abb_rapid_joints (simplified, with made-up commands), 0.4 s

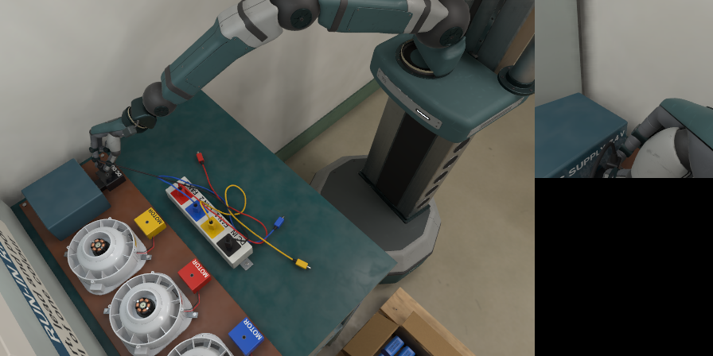R joints 22 68 61 -2 49, 821 -268 80, 53 28 -80, 51 -86 4, 2, tips 16 34 124, 16 57 126, 7 45 63. Torso joints 652. Camera 793 427 914, -29 -44 -85, -83 56 -1
MoveAbsJ [21.9,68.1,61.1,-1.5,49.3], v10, fine, tool0;
g_MoveTo 2.5;
Set_thumb [15.7,33.5,123.8];
Set_index [16.4,56.8,126.0];
Set_middle [6.7,45.2,62.5];
Set_torso [652.2];

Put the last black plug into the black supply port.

MoveAbsJ [22.0,68.4,64.2,-9.8,45.9], v100, fine, tool0;
g_MoveTo 0.0;
Set_thumb [17.2,48.5,118.8];
Set_index [18.2,41.0,119.8];
Set_middle [6.6,45.2,62.7];
